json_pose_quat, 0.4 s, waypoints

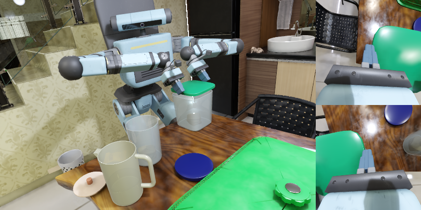R 567 -142 221, 61 5 -79, 9 -100 1, 0. L 547 49 220, 65 8 -75, 10 -99 -2, 0. Camera 1261 -701 539, -79 48 -39, 57 81 -13
{"right": {"position": [0.567, -0.142, 0.221], "rotation": [0.009, -0.944, -0.045, -0.326], "gripper": 0.000}, "left": {"position": [0.547, 0.049, 0.220], "rotation": [0.027, -0.935, -0.043, -0.351], "gripper": 0.000}}

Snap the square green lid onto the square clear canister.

{"right": {"position": [0.556, -0.137, 0.213], "rotation": [0.016, -0.945, -0.039, -0.323]}, "left": {"position": [0.537, 0.043, 0.213], "rotation": [0.018, -0.935, -0.043, -0.351]}}
